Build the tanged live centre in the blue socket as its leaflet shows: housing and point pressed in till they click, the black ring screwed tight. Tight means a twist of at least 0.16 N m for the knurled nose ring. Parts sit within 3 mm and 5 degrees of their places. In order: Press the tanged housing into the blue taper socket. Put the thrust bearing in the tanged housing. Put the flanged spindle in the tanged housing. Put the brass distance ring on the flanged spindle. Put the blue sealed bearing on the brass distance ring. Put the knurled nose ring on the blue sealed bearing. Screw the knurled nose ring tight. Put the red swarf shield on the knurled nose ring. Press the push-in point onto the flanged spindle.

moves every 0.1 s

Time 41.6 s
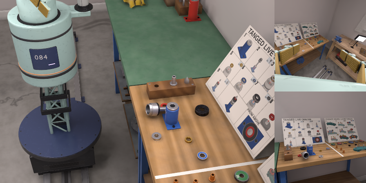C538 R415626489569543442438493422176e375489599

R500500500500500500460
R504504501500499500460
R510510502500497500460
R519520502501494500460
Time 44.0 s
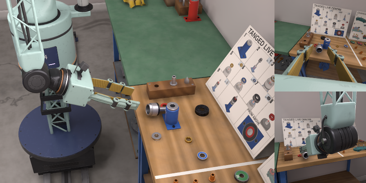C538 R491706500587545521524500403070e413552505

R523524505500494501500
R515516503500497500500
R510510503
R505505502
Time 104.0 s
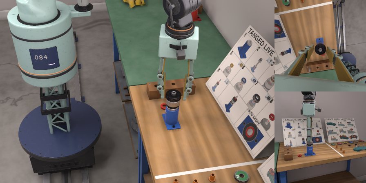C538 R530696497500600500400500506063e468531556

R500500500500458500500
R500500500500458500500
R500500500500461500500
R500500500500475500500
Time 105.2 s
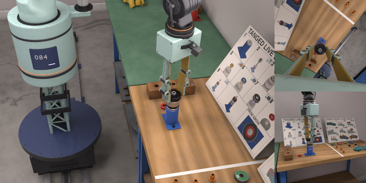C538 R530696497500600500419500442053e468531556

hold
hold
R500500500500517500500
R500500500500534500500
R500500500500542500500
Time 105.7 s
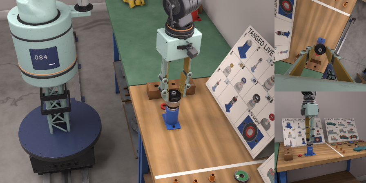C538 R530696496500600500405500470053e468531556

R500500500500542500500
R500500500500542500500
R500500500500542500500
R501500500500542500500
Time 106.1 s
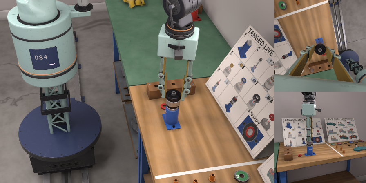C538 R530696496500600500405500531053e468531556

R501500500500542500500
R501500500500543500500
R501500500500542500500
R501500500500542500500
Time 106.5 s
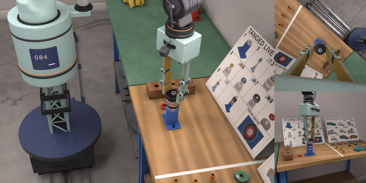C538 R530696497499600500440500580053e468531556

R501500500500542500500
R501500500500542500500
R501500500500542500500
R501500500500542500500
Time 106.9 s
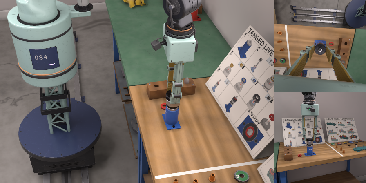C538 R530696497499600500498500600053e468531556

R501500500500543500500
R501500500499542500500
R501500500499542500500
R501500499499542500500
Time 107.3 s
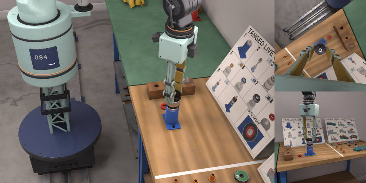C538 R530696497500600501557500582053e468531555

R501500499499542500500
R501500499499542500500
R501500499499542500500
R501500499499542500500
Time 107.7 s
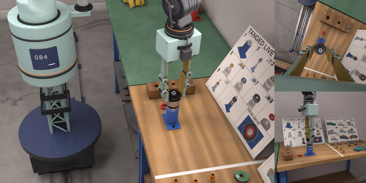C538 R530697497500600501594500534053e467531555

R501500499499542500500
R501500499499542501500
R501500499500542501500
R501500499500542500500
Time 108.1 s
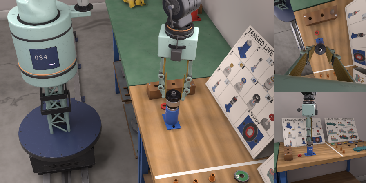C538 R530697497500600500596500473053e468531556

R500500499500542500500
R500500499499542501500
R500500499500542501500
R500500499500542500500
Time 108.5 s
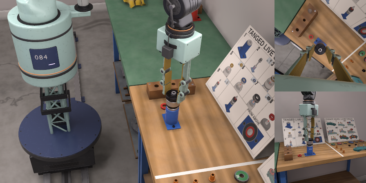C538 R530697497500600500563500422053e468531556

R500500499500542500500
R500500499500542500500
R500500499500542500500
R500501499500542500500
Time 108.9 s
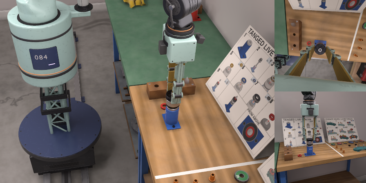C538 R530697497500600500514500401053e468531556

R500501500500542500500
R500501500500542500500
R500501500500540500510
R500501500500525500508
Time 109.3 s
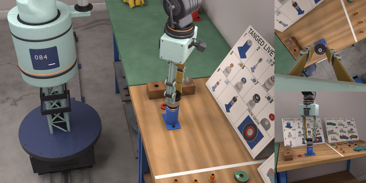C538 R530697497500600500450500413058e468531555

R500500500500509500500
hold
R500500500500497500500
R500501500500483500500
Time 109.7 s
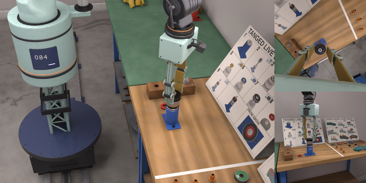C538 R530697497500600500449500414062e468531555

R500500500500467500500
R500500500500458500500
R500500500500457500500
R500500500500458500500
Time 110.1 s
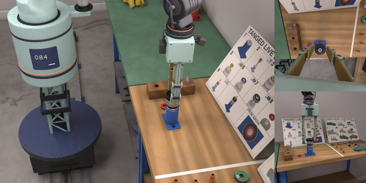C538 R530697497499600500508500400062e468531555

R500500500500458500500
R500500500500458500500
R500500500500458500500
R500500500500458500500
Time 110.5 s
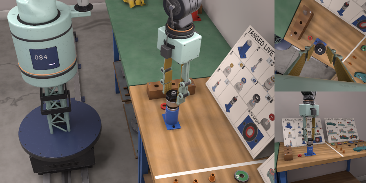C538 R530697497500600500565500424062e468531556

R500500500501458500500
R500500500501458500500
R499500500500458500500
R500500500500458500500
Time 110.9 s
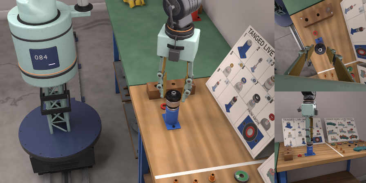C538 R530697497500600500595500468062e468531555

R500500500500458500500
R500500500500458500500
R500499500500458500500
R500500500500458500500
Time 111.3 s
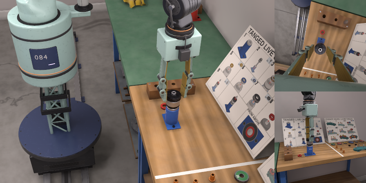C538 R530697497500600500593500536062e468531556

R500500500500458500500
R500500500500458500500
R500500500500458500500
R500500500500458500500
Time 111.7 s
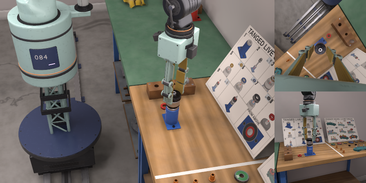C538 R530697497500600500555500584062e468531556

R500500500500458500500
R500500500500458500500
R500500500500458500500
R500500500500458500500
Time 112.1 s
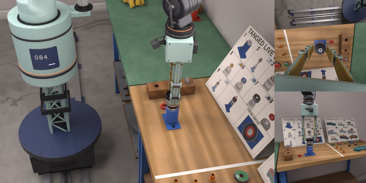C538 R530697497500600500496500600062e468531556

R500500500500458500500
R500500500500458500500
R500500500500458500500
R500500500500458500500
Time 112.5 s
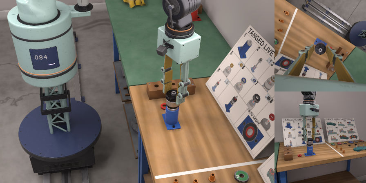C538 R530697497500600500439500579062e468531556

R500500500500458500500
R500500500500458500500
R500500500500458500500
R500500500500458500500
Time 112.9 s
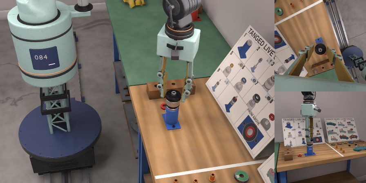C538 R530697497500600500404500529062e468531556

R500500500500459500500
R500500500500458500500
R500500500500458500500
R500500500500458500500
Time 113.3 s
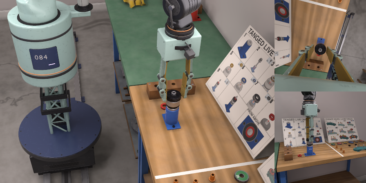C538 R530697497500600500405500468062e468531556

R500500500500461500500
R500500500500475500500
hold
hold
